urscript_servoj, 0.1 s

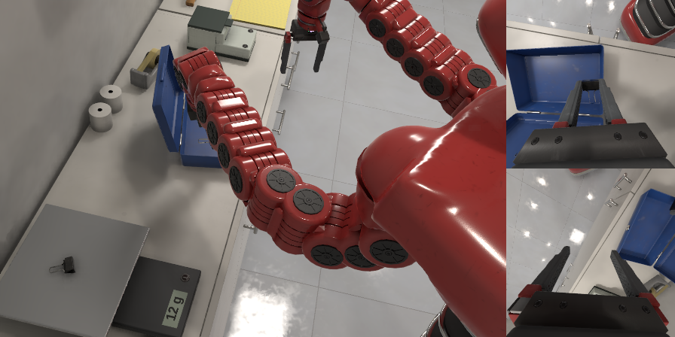R joints 26 35 -19 3 10 -38 37, 699 -134 225, 0 0 -100, 38 93 0, 80. L joints 40 32 -24 0 19 -30 69, 683 131 96, -3 -27 -96, -87 48 -11, 31. Torso joints 701. Camera -160 711 1119, 51 -44 -74, -55 -83 11
servoj([0.4594, 0.6143, -0.3362, 0.0497, 0.1831, -0.6587, 0.6526]) # right
rq_move(0) # right
servoj([0.7065, 0.5530, -0.4265, -0.0067, 0.3366, -0.5287, 1.2110]) # left
rq_move(156) # left
set_torso([0.701])

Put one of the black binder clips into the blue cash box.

servoj([0.4587, 0.6140, -0.3350, 0.0526, 0.1828, -0.6625, 0.6538]) # right
servoj([0.5255, 0.5401, -0.3493, -0.0310, 0.2820, -0.4589, 1.3203]) # left
rq_move(255) # left
set_torso([0.700])
